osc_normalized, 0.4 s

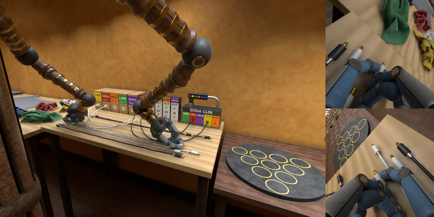R 489 -383 15, 0 -80 -60, 0 60 -80, 0, tips 0 20 145, 14 0 177, 0 -26 105, -15 0 178. L 501 435 17, 5 80 -60, 4 60 80, 0, tips 0 -21 145, 12 0 174, 0 25 104, -16 0 178. Base. Camera -224 -607 429, 87 39 -29, 41 -91 1

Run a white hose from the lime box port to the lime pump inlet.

[-0.033, 0.022, 0.164, 0.000, 0.000, 0.000, 1.00, 0.000, 0.000, 0.000, 0.000, 0.000, 0.000, 0.000, 0.000, 0.000, 0.000, 0.000, 0.000, -0.033, -0.021, 0.156, 0.000, 0.000, 0.000, 1.00, 0.000, 0.000, 0.000, 0.000, 0.000, 0.000, 0.000, 0.000, 0.000, 0.000, 0.000, 0.000, 0.000, 0.000, 0.000]
